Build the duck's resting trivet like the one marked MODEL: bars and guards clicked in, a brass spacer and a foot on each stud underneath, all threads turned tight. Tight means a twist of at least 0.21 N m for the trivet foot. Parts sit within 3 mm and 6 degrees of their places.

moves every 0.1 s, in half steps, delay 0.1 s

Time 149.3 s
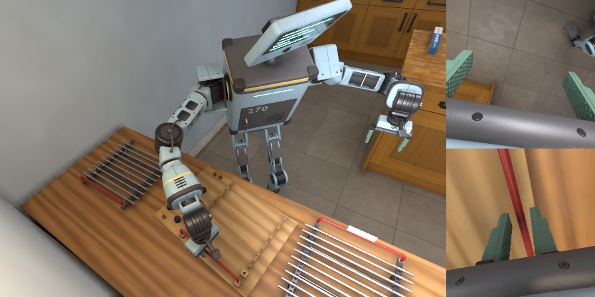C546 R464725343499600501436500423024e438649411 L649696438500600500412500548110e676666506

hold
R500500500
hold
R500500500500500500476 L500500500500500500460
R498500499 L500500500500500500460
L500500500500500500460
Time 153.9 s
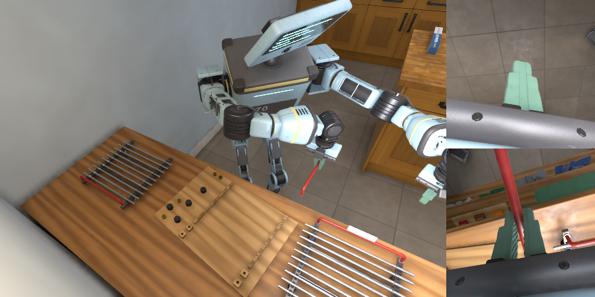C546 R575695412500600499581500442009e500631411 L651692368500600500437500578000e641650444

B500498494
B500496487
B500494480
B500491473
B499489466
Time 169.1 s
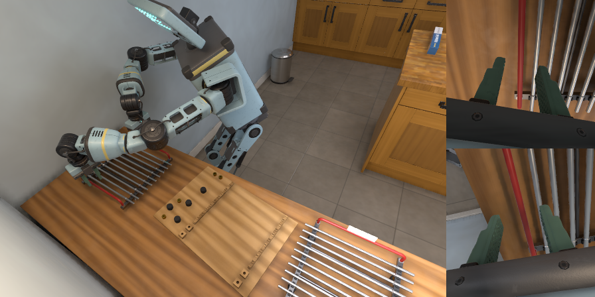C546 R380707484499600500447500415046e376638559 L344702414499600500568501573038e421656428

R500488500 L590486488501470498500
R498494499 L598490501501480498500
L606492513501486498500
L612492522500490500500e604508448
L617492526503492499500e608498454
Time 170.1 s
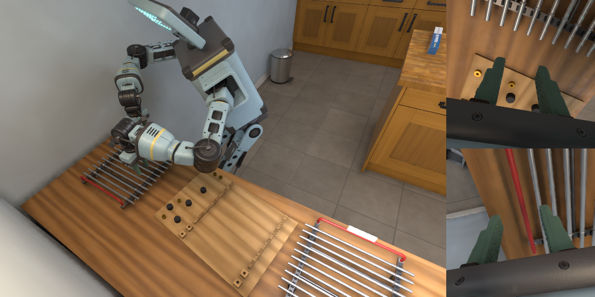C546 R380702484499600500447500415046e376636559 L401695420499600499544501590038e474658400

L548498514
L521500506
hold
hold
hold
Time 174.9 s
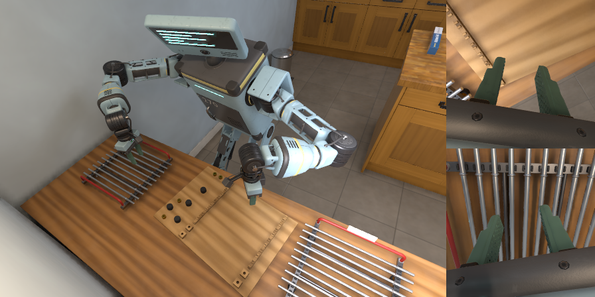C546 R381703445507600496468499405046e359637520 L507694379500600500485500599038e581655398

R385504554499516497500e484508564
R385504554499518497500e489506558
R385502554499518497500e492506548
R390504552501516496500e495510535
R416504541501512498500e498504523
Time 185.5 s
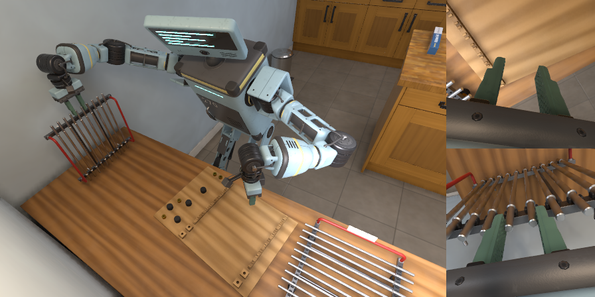C546 R331652468499600501447500415037e360618536 L507694379500600500485500599038e581655398

hold
hold
hold
hold
hold
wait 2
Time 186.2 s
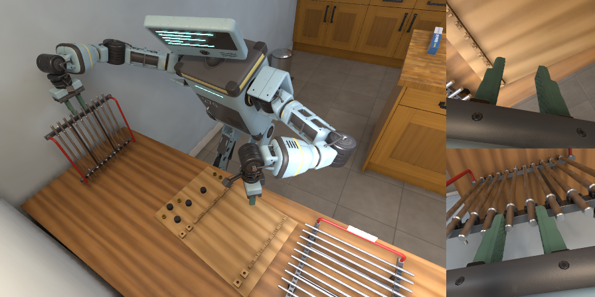C546 R331652468499600501447500415036e360618536 L507694379500600500485500599038e581655398

R505500498
R514510491498500495500
R545508472492500486500
R574510453487500478500
R591518443485500473500
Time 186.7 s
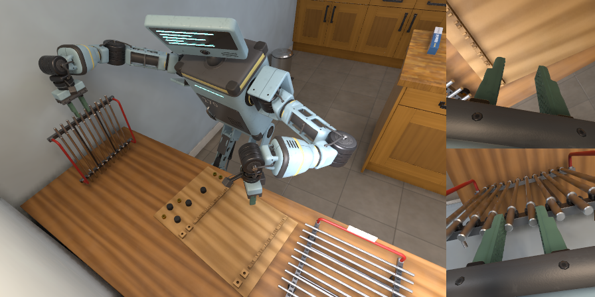C546 R340653463507600496447500415037e360619534 L507694379500600500485500599038e581655398

R596526439485500473500e496516488
R596532439485500477500e496516488
R593538442488500480500e497520486
R589544442491500484500e499520476
R586548443494500487500
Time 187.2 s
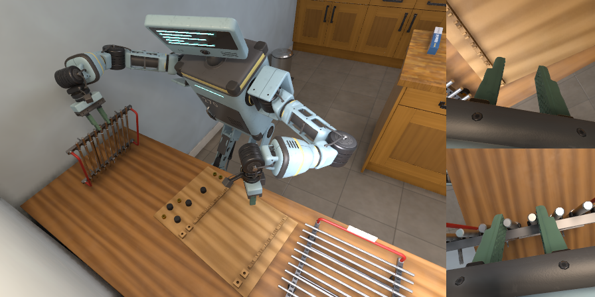C546 R363660448524596485447500415037e360623531 L507695379500600500485500599038e581655398

R583554446495500492500
R581558450
R577564455500500500500
R574568458502500505500
R569572460505500508500e520512441
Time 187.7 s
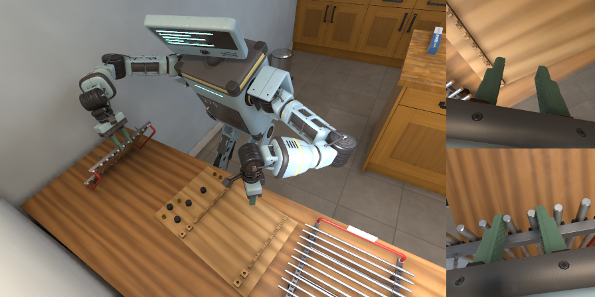C546 R385677434526595484447500415037e361628520 L507694379500600500485500599038e581655398

R564574460508500512500e529504436
R559576463512500518500e539504425
R556576466515500523500e549508416
R552584471517500528500
R546590475517500528500
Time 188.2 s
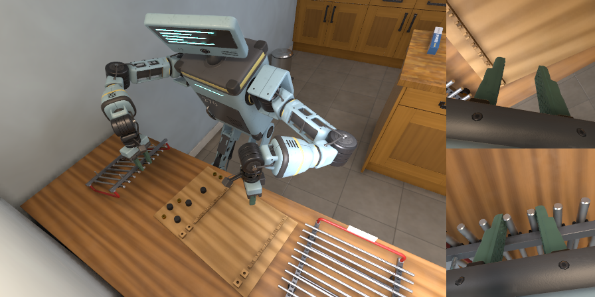C546 R402701424504600497447500415037e374632496 L507695379500600500485500599038e581654398

R538590478516500525500
R532592482515500523500
R524584488511500517500
R516570491505500508500
R509550493
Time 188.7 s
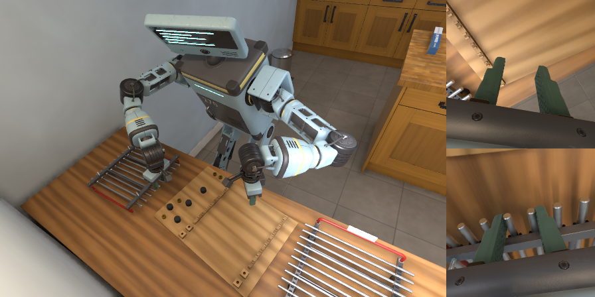C546 R409723419485598509448500415037e388641481 L507694379500600500485500599038e581654398

R506532496
R503514499
hold
R502504501
hold
hold
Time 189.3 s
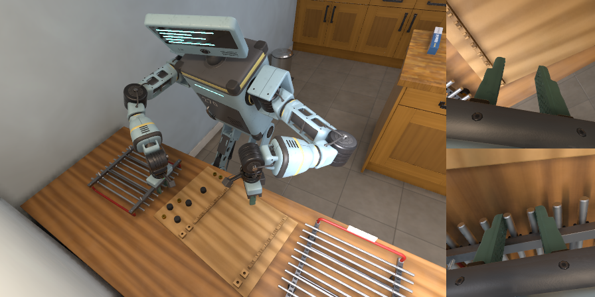C546 R410729419485598509448500415036e391646479 L507694379500600500485500599038e581654398

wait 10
R500500500500500500500
hold
hold
hold
R500500500500500500510
R500502500500500500509
R502504501
hold
R499500504
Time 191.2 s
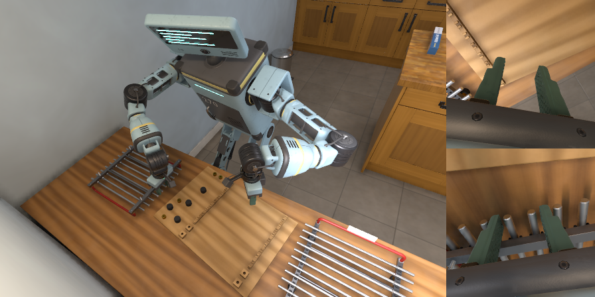C546 R410729418485598509448500415045e391646479 L507694379500600500485500599038e581654398

R497484501
R498466499
R506440496501502498500
R518422488499506497500
R542426469494526493500
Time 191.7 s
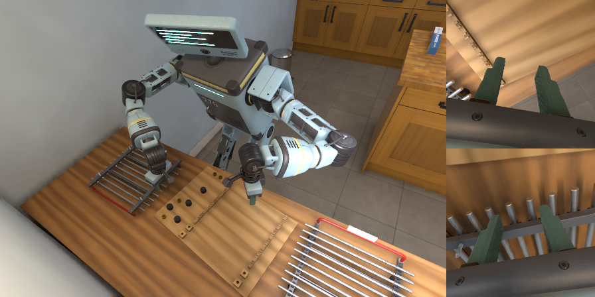C546 R411720418486599509446500416045e390642479 L507694379500600500485500599038e581654398

R566444450488548487500
R576458441486554486500
R574466443487546489500
R556476455490532492500
R537484471494520493500
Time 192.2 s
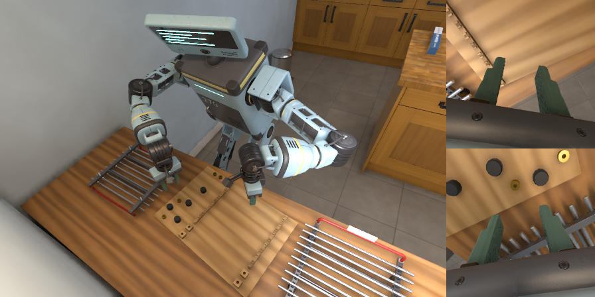C546 R430706403498600501417499445045e402638473 L507694379500600500485500599038e581654398

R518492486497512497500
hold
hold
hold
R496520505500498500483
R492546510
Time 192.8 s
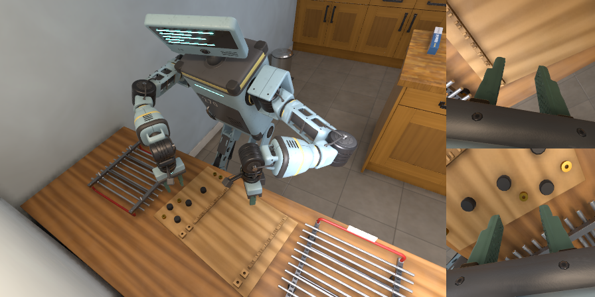C546 R432705402500600500414500449045e404638472 L507694379500600500485500599038e581654398

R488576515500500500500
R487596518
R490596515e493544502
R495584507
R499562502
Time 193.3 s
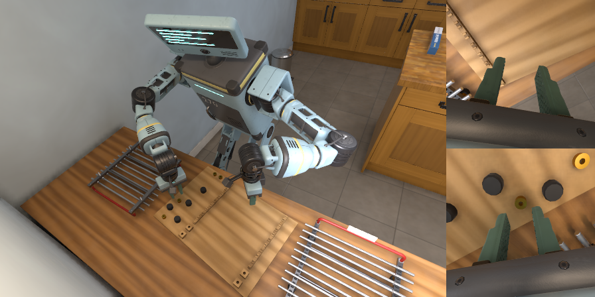C546 R429727406500600500414500449028e402650473 L507694379500600500485500599038e581654398

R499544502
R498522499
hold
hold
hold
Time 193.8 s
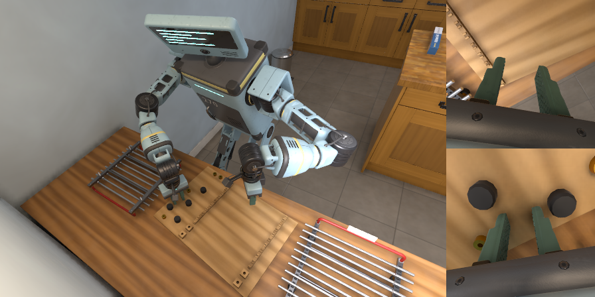C546 R429735406500600500414500449028e403654472 L507694379500600500485500599038e581654398

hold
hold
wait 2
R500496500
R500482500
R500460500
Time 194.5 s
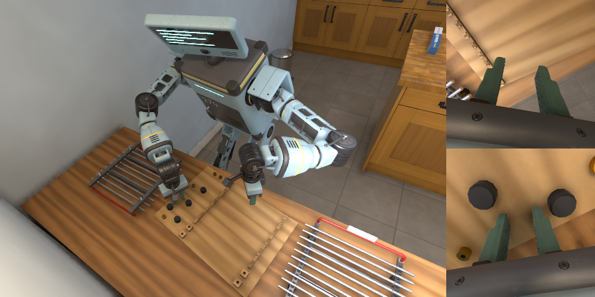C546 R429735406500600500414500449028e402653473 L507694379500600500485500599038e581654398

R501432498
R503410497
R507402492
R509408486
R509430486
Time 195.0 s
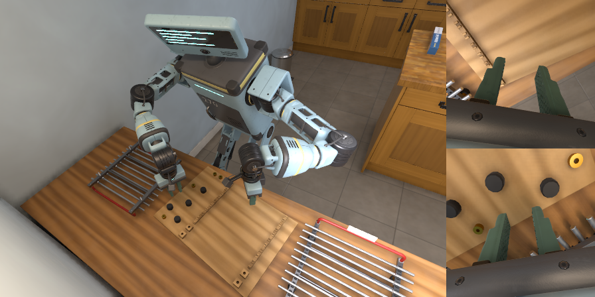C546 R430716405500600500414500449028e401642473 L507694379500600500485500599038e581654398

R506454490
R502478494500502500500
R501494498
hold
hold
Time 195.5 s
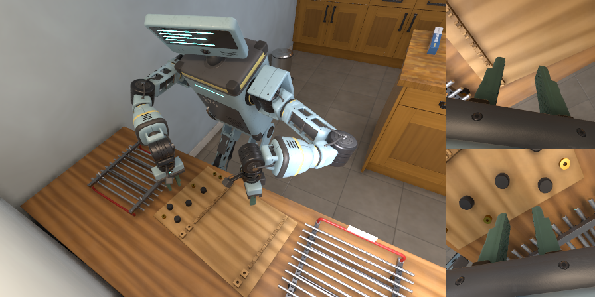C546 R431704402500600500414500450028e403637473 L507694379500600500485500599038e581654398

hold
R507512516
R518526532
R529544554
R539558573e470500516
R542566580
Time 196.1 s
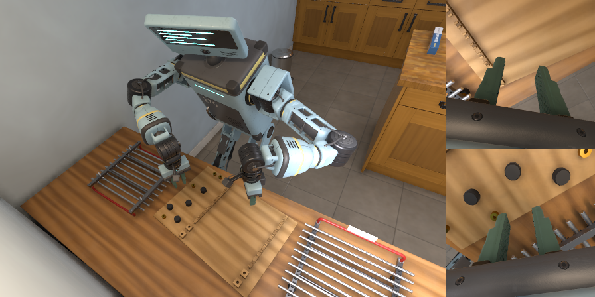C546 R436712411500600500414500450028e399638475 L507694379500600500485500599038e581654398

R540570575
R529576554
R514572525
R505560508
R500542500
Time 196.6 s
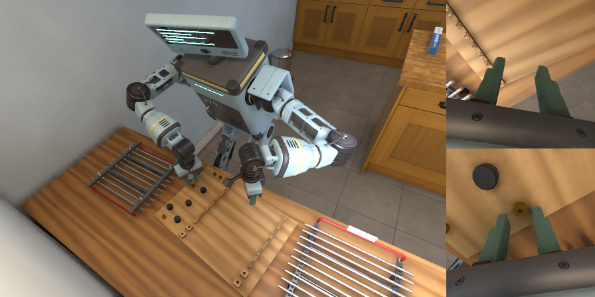C546 R443731426500600500414500450028e395643476 L507694379500600500485500599038e581654399

R500520500
hold
R500500500
hold
hold
hold
R501500498
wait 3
R500500500500500500472
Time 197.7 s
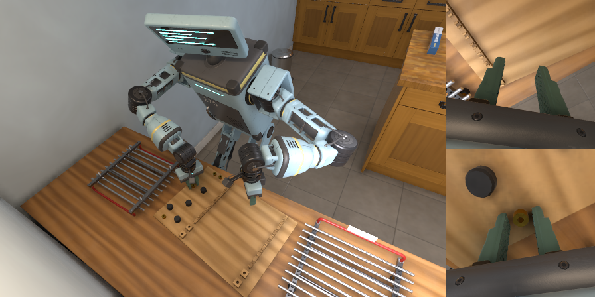C546 R444735426500600500414500449028e396647476 L507694379500600500485500599038e581654399

R501498498
hold
R499500497
R498490499
R499470502
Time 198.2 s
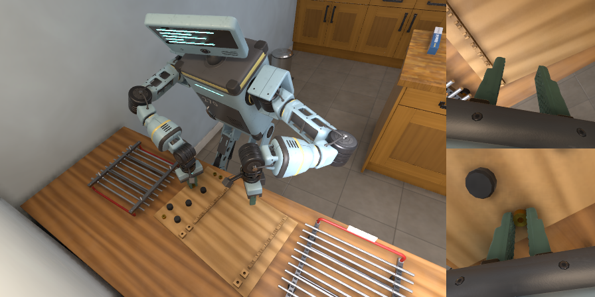C546 R443735425500600500414500449016e396647475 L507694379500600500485500599038e581654399

R500442500
R500414500
R494396504e488432515
R485390511
R462412526502492501500
